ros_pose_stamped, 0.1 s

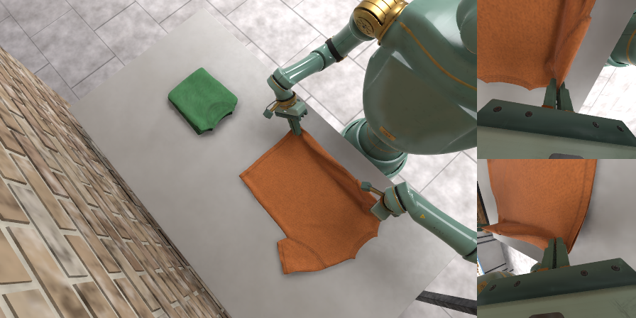R 320 -230 869, 13 60 -79, 20 -80 -57, 3. L 321 148 881, -8 0 -100, -100 -2 8, 4. Base. Camera 729 3 1979, -16 -26 -95, -74 67 -6
right_pose: {position: {x: 0.3204, y: -0.2297, z: 0.8691}, orientation: {x: -0.944, y: -0.077, z: -0.093, w: 0.308}}
right_gripper: {position: 0.0030}
left_pose: {position: {x: 0.3206, y: 0.1480, z: 0.8809}, orientation: {x: 0.712, y: -0.701, z: -0.030, w: 0.028}}
left_gripper: {position: 0.0039}
base: {forward: 0.0000, left: 0.0000, turn_left: 0.000}

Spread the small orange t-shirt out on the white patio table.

right_pose: {position: {x: 0.3319, y: -0.2302, z: 0.8718}, orientation: {x: -0.947, y: -0.020, z: -0.086, w: 0.308}}
right_gripper: {position: 0.0050}
left_pose: {position: {x: 0.3404, y: 0.1481, z: 0.8844}, orientation: {x: 0.704, y: -0.705, z: -0.059, w: 0.061}}
left_gripper: {position: 0.0014}
base: {forward: 0.0003, left: 0.0000, turn_left: 0.000}
